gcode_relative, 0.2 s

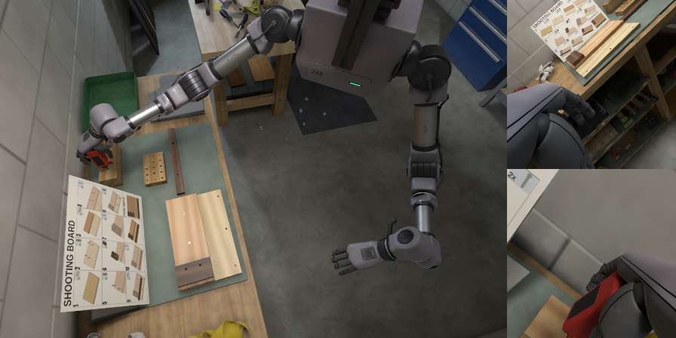R 520 -740 169, 0 0 -100, 64 -76 0, 66, tips 15 6 124, 24 87 125, 5 88 125, -14 88 122, -37 87 110. L 488 249 161, 0 0 -100, -47 88 0, 88, tips 15 5 124, 25 -98 126, 5 -98 125, -15 -99 122, -38 -94 107. Base. Camera 817 17 1109, -46 -18 -87, -40 92 2

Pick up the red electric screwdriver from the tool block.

T1 G91 G1 X0.0 Y0.0 Z0.0 A0.0 B0.0 C0.0 S61.8
T1 M100 (thumb) -0.2 3.6 0.3
T1 M100 (index) 0.2 -3.8 0.0
T1 M100 (middle) 0.0 -3.0 0.0
T1 M100 (ring) 0.4 -3.3 0.0
T1 M100 (little) 0.6 -3.0 0.1
T2 G91 G1 X0.0 Y0.0 Z0.0 A0.0 B0.0 C0.0 S88.2
